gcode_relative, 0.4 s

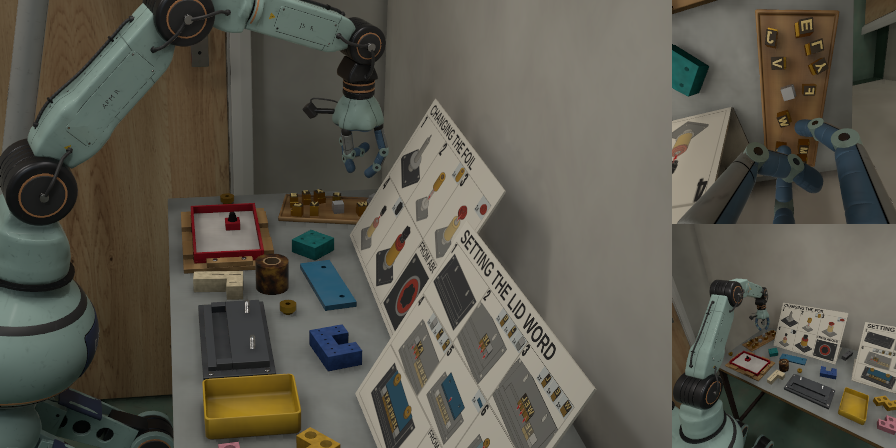R 539 140 98, -1 0 -100, 68 73 0, 33, tips 0 29 102, 20 11 147, -20 12 147. Base. Camera 182 -1805 901, 15 89 -42, 99 -16 1

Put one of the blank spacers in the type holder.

G91 G1 X21.4 Y25.3 Z-12.6 A0.0 B0.2 C-3.9 S32.6
